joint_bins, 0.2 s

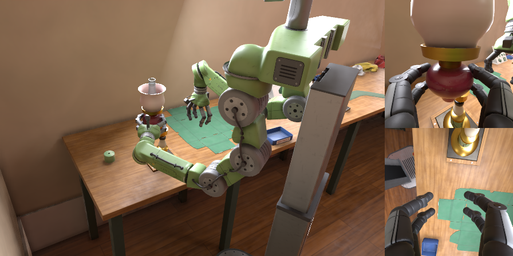R joints 2 -28 82 60 116 153 131, 454 -212 209, 0 0 -100, 95 -30 0, 59, tips 18 -38 146, 18 38 146, -18 38 146, -18 -38 146. L joints 2 -16 40 70 108 -71 23, 573 -7 263, 52 -85 0, -85 -52 1, 71, tips 20 44 147, 18 -43 147, -18 -41 146, -18 43 147. Torso joints 779. Base. Camera -204 954 972, 44 -74 -52, -84 -53 5

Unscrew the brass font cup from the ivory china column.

115 148 127 109 128 128 128 121 128 128 128 128 128 128 128 128 128 128 128 128 142 122 128 135 127 128 130 115 128 128 128 128 128 128 129 128 128 129 129 128 128 128 128 128
